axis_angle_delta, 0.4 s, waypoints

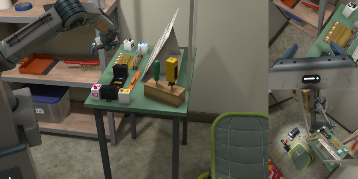R 399 -533 158, 64 4 -76, 5 -100 0, 110. Base. Camera -1045 -181 856, 79 -28 -54, -37 -93 -6

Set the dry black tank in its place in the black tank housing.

position: -0.1 -0.1 0.0
base: 9.9 -0.4 -4.7
